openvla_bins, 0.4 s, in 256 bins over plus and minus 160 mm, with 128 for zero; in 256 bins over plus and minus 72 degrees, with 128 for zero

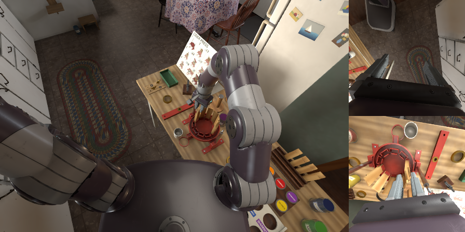R 141 -45 869, 0 50 87, -74 -58 33, 24. L -438 123 609, 0 50 86, -100 0 0, 94. Base. Camera 960, 0 -50 -87

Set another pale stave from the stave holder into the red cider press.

190 142 102 128 119 112 86 128 128 128 128 128 128 255 128 128 128
